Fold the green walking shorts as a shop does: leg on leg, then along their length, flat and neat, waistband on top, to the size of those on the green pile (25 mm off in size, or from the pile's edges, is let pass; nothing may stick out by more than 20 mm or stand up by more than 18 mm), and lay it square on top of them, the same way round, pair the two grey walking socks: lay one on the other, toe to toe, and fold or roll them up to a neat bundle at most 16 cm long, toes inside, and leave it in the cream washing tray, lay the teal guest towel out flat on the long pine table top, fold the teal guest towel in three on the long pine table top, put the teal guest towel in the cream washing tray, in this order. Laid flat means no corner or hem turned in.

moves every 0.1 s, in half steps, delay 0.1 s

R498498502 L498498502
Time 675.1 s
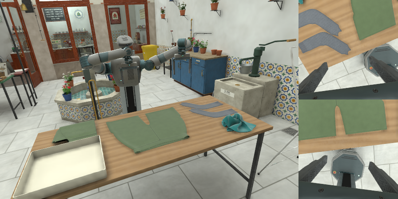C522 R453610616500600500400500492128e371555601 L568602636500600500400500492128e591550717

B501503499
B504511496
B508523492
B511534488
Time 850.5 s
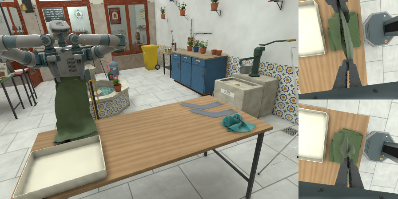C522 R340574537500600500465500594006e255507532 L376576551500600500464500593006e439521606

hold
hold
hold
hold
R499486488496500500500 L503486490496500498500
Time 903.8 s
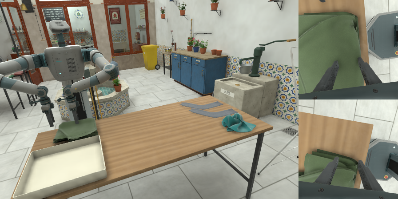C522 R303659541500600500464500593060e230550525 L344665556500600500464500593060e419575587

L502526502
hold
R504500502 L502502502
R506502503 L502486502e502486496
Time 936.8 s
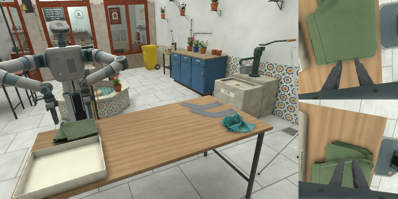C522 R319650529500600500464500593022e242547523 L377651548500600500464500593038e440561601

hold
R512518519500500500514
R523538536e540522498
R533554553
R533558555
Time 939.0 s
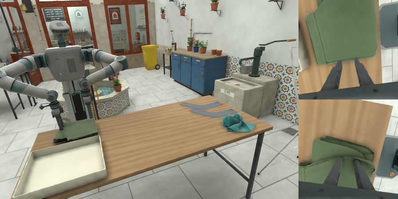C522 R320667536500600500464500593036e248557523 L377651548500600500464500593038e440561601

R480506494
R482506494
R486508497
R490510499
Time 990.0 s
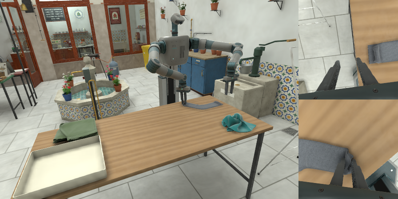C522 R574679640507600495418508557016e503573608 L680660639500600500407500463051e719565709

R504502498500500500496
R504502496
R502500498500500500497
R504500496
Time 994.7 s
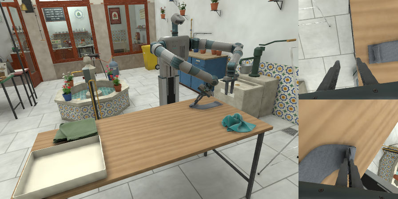C522 R598669623455583532432445548005e554572617 L680660639500600500407500463051e719565709

R513518491505500508500
R513516491505500508500
R511516493
R506514497
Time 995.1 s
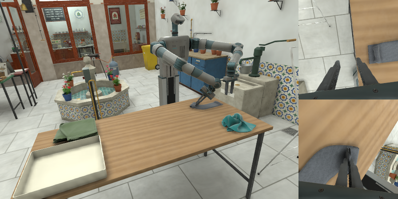C522 R601672621451580535435440546005e562578622 L680660639500600500407500463051e719565709

R502514498
R500514498
hold
hold
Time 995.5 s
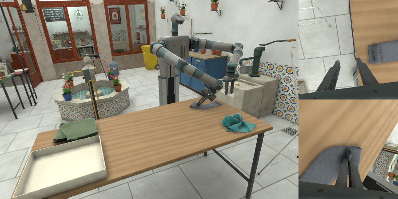C522 R602674620450579535435438545005e566581625 L680660639500600500407500463051e719565709

hold
hold
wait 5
R492494503500500500510
R489492507500500500519
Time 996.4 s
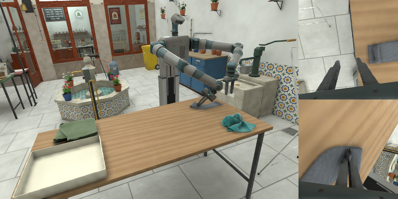C522 R602675620450579535435439545005e566581626 L680660639500600500407500463051e719565709

R487490509
R487488509
hold
hold
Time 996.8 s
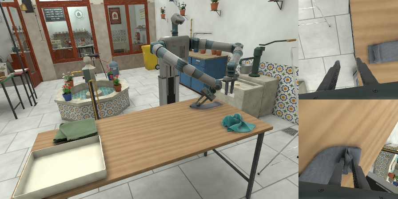C522 R601674621450579535435439545024e564580624 L680660639500600500407500463051e719565709

hold
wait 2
R504496496
R513494491
R519490488
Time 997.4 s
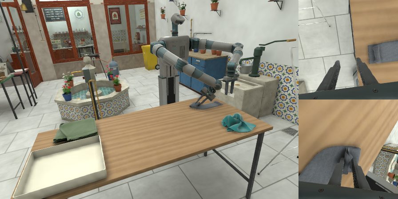C522 R601673621450579535435439545024e564580623 L680660639500600500407500463051e719565709

R521490486
R524490484
R522488484
R521476486496500496500
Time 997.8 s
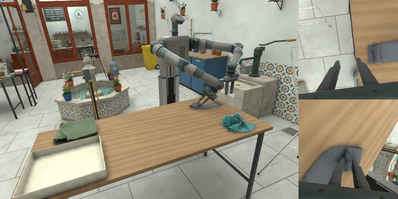C522 R604672619450579535435438545024e569581627 L680660639500600500407500463051e719565709

R519464486495500493500
R517454487493500489500
R515452487493500489500
R511464493
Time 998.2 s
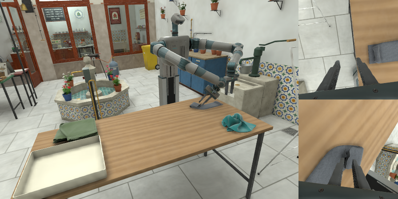C522 R608669616451580534434440546024e571578627 L680660639500600500407500463051e719565709

R504478496
hold
hold
hold
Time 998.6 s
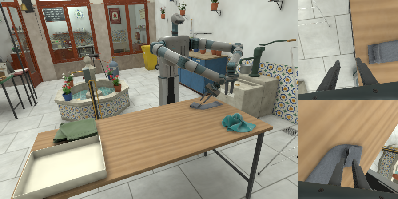C522 R610664614454583532432444548024e569574625 L680660639500600500407500463051e719565709

hold
R480492498497494490500 L494498501
R463486493492490481500 L488498499
R447478489488486473500e386434428 L484498499
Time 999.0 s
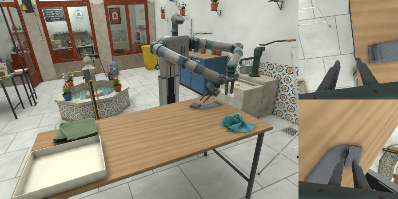C522 R609664614456584531430446547024e568573624 L680660639500600500407500463051e719565709

R435472488485484467500 L478498496
R429468490485482461500 L478500496
R423466487484480458500 L478500496
R421466489484478458500 L474502496
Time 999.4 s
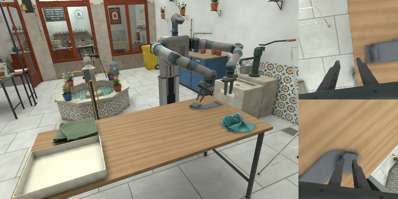C522 R599660612469593519418464544024e547561612 L677660638500600500407500463051e718565708

R410472494487476465500 L463508491500500502500
R400480499490476473500 L451516488498500504500
R392486500492476479500 L441522483497500506500e477520466
R390490500494478481500 L437524482497500506500e475520464
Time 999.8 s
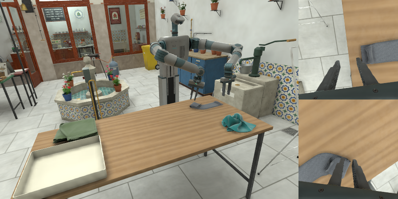C522 R585656610486599509408483534024e521553606 L671662636499600499407499463051e716566705

R390490500493478483500 L435524480497500506500e473518461
R389490502493476483500 L435524480497500506500
R389490502491476483500e364482522 L435524480497500506500
R395492503491478485500 L441522483497500506500
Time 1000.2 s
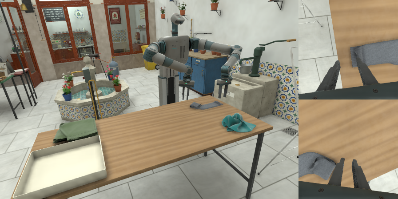C522 R568654610495600503403494523024e498550606 L661666633496600498407495463051e713569700

R425492503 L457514488
L476506494498500504500
R486498503500496498500 L492502499
hold
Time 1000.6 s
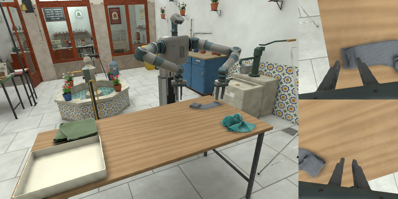C522 R556654610500600500401500515024e481548610 L655669631493600497407493463051e709572696

hold
R500498502
hold
hold
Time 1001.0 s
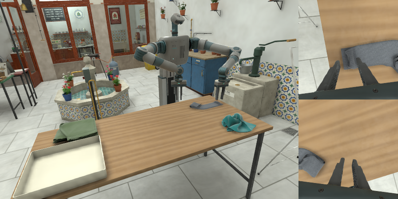C522 R556654610501600500401501514024e480548610 L655669631493600497407492463051e709573696

hold
R504498500
hold
hold
hold
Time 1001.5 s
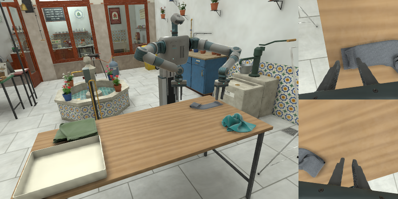C522 R557654610501600500401501514024e480548610 L655669631493600497407492463051e709573696

L500500502
L500512502
L500526502
L500538504
L500542504
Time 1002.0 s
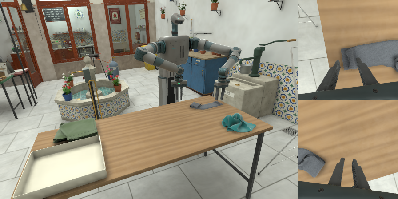C522 R557654610501600500401501514024e481548610 L655671631493600497407492463051e709574696

L498538502
L498530502
L498524502
L500520502
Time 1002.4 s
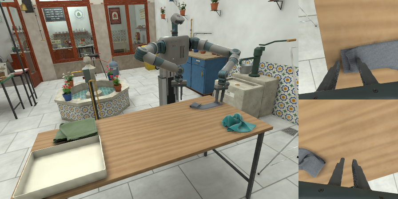C522 R557654610501600500401501514024e481548610 L655676631493600497407492463051e708577696

L500514502
hold
hold
hold
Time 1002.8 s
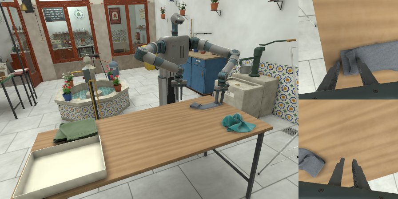C522 R557654610501600500401501514024e481548610 L655680631493600497407492463051e707579696

L500502502
L500502502500500500496
L498502502
L496502502500500500496
L494502499
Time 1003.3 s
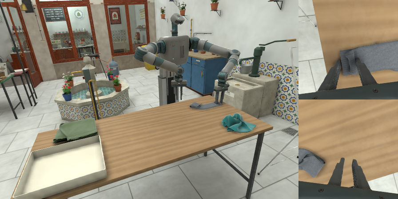C522 R557654610501600500401501514024e481548610 L655680631493600497407492463047e707579696

L494502499500500500496
L492502499
L494502499500500500496
L492502499
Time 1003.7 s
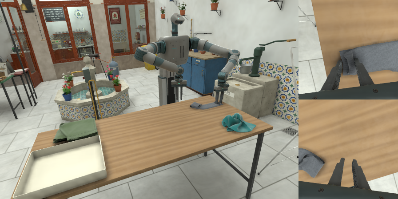C522 R557654610501600500401501514024e481548610 L654680631493600497407492463039e707579695

L494502501500500500496
L494502501
L494502501500500500497
L492502501
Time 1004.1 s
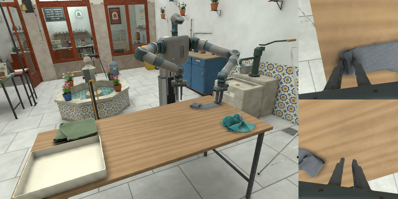C522 R557654610501600500401501514024e481548610 L653680630493600497407492464030e706579695

L492502501500500500496
L492502499
L494502499500500500496
L492502499
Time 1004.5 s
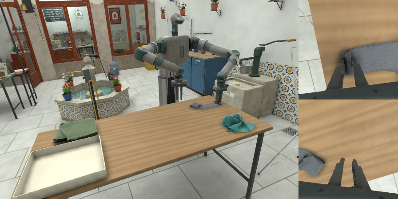C522 R557654610501600500401501514024e481548610 L652680630493600497407492463023e706580694

L494502501500500500496
L492502501
L494502501500500498496
L492502499
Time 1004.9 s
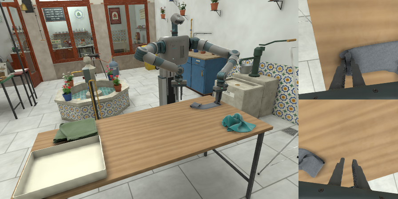C522 R557654610501600500401501514024e481548610 L652679630493600497407492463016e705580694

L494502499500500500496
L492502499
hold
hold
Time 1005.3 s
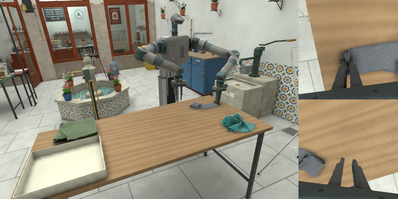C522 R557654610501600500401501514024e481548610 L651679629493600497407492463009e705580693

hold
hold
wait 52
R492498501500496500500 L496492502502500496500
R484498501500492500500 L494484499503500494500
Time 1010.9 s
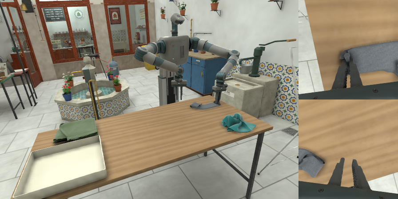C522 R557654610501600500401501514024e481548610 L650679629493600497407492463009e705580693

R478500500500488500500 L490476499503500492500e488482477
R476500500500488500500 L490470497503500492500e486476473
R476498502500486500500 L486466495505500488500e479476466
R476498502500486500500 L482464494505500484500e470478457
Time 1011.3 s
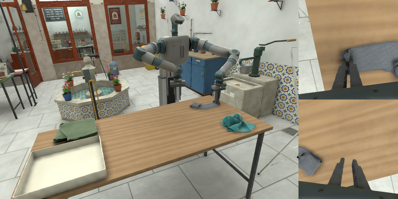C522 R554654610501600500400501508024e478548611 L649676629497600498407496463008e703578690

R476498500500486500500 L478466494508500483500e460482450
R476498500500488500500 L475466492508500481500e455480446
R476498500498488500500 L473470492510500477500
R478498500498486502500 L469474489510500475500
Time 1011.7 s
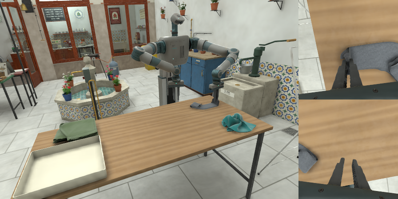C522 R550654609501600501400501501024e474547612 L646671627506600502407506463008e699574684

R478498500500486502500 L467478489510500473500
R478498500500486500500 L465480489510500473500
R476498500500486500500 L465486487510500473500
R476498502500486500500 L463490487511500471500
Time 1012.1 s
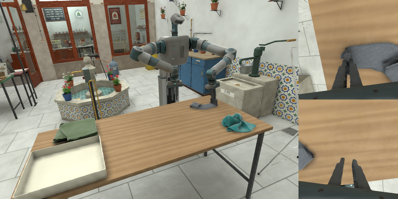C522 R546654609500600500400500493024e471547613 L640668625520598508409522464008e688572674

R476498502500488500500 L463496487511500471500
R478498500500488500500 L461498489511500471500
R478500500500488500500 L465504489511500471500
R478498500500486500500 L467508491510500473500
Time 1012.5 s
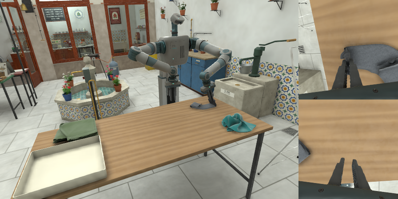C522 R542654609501600500401501486024e468547615 L634667623535592514414538466008e674572664

R478498502500486500500 L469512489510500473500
R478498502500486500500 L469512489510500473500
R478498502500486502500 L471516491508500477500
R478498500498486502500 L475516492506500480500
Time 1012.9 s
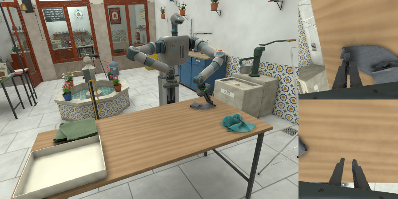C522 R539654609501600501402501479024e464546617 L629669621549585520421552469008e658575658

R478498500498486500500 L478518494505500484500
R478498500500486500500 L480518494505500486500
R470498499500482500500 L482520496503500490500e438520493
R466498499500480500500e466516519 L486520497
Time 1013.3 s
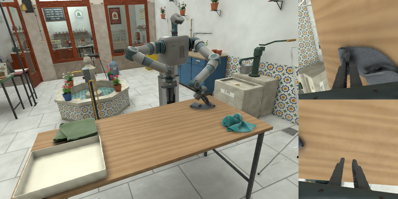C522 R536654608501600500404501472024e461546618 L626672619555580523425560470008e645580656

R472498500500484500500e468516517
Re483518511
L500502502
hold
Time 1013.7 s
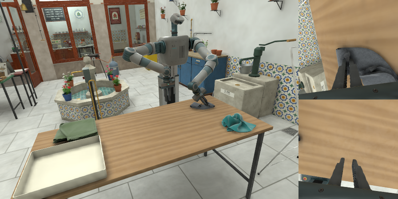C522 R531654608501600500407501463024e456548621 L624675619557579523427562471008e640581655

R500496502
hold
hold
hold
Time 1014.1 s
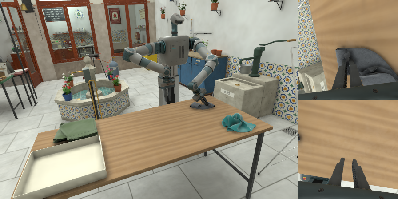C522 R531654608501600500407501463024e456549621 L624675619557579523427562471008e640581655

L504498502
hold
R502496504
hold
hold
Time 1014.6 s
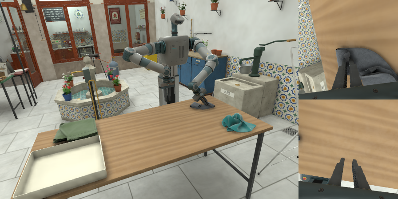C522 R531654608501600500407501463024e455548621 L624675619557579523427562471008e640581655

hold
L504494504500500500509
L507492507500500500518
L509490507
R502498502 L509490507
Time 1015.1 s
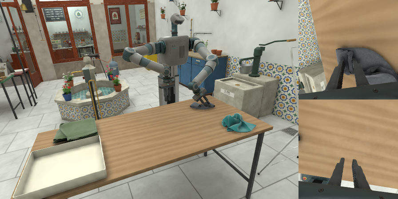C522 R531654608501600500407501463024e455548621 L624675619557579523427562471026e641581655

L508492505
L506494505
hold
hold
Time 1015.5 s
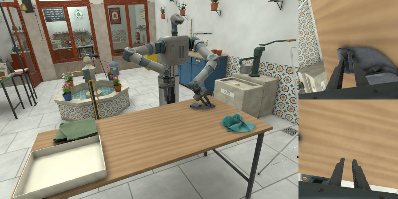C522 R531654608501600500407501463024e455548621 L626674619557579523427562471026e642580655

hold
L492494499
L484492497
L476488494
L475488492
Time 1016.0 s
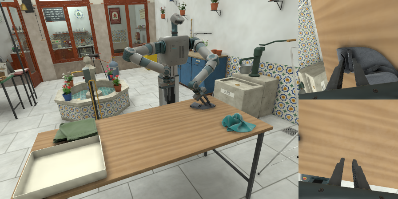C522 R531654608501600500407501463024e455548621 L625673619557579523427562471026e642580655

L475486492
L476486494
L484478497495500508500
L490468499492502517500
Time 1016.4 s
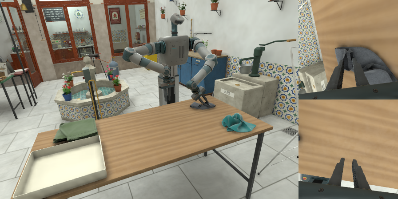C522 R531654608501600500407501463024e455548621 L621671617557579523427562471026e638580654

L498458500490500525500
L504458504489500529530
L513470507487500535500e605466519
L521486512485500539500e618476531
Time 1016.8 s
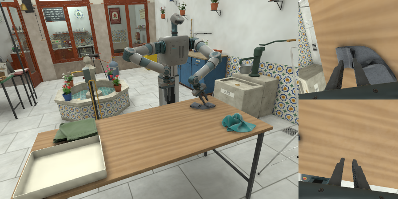C522 R531654608501600500407501463024e456548621 L620665617547586518420550468044e647575655

L529496513484500541500
L533500515484500543500
L535502515484500543500
L533504515484500543500
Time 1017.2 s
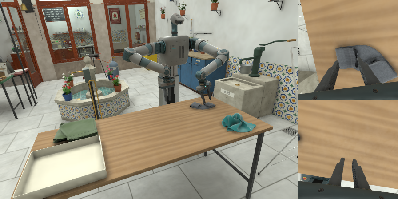C522 R531654608501600501407501463024e455549621 L623665618530595511412532465056e667572660

L533502515484500543500
L533502515482500543500
L533500515482500543500
L531500515484500541500
